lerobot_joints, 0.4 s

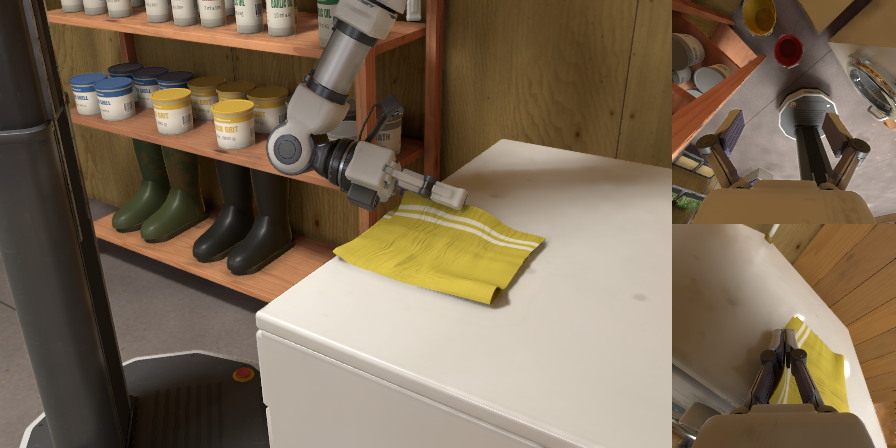R joints 71 -1 101 -146 -103 -27, 473 -358 874, 82 -53 -20, -28 -69 67, 2. L joints 115 0 95 0 -20 0, 564 248 987, 0 0 -100, 0 -100 0, 96. Torso joints 845. Camera 214 -1146 1252, 12 89 -44, 99 -16 -4
{"right_j1.pos": 71.4, "right_j2.pos": -0.9, "right_j3.pos": 100.9, "right_j4.pos": -146.2, "right_j5.pos": -103.3, "right_j6.pos": -26.8, "right_grip.pos": 2, "left_j1.pos": 115.3, "left_j2.pos": -0.1, "left_j3.pos": 95.2, "left_j4.pos": 0.0, "left_j5.pos": -20.0, "left_j6.pos": 0.2, "left_grip.pos": 100, "t1.pos": 845.0}

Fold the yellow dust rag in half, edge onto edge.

{"right_j1.pos": 71.2, "right_j2.pos": -0.9, "right_j3.pos": 101.3, "right_j4.pos": -146.6, "right_j5.pos": -103.9, "right_j6.pos": -26.8, "right_grip.pos": 0, "left_j1.pos": 115.3, "left_j2.pos": -0.1, "left_j3.pos": 95.2, "left_j4.pos": 0.0, "left_j5.pos": -20.0, "left_j6.pos": 0.2, "left_grip.pos": 100, "t1.pos": 845.0}
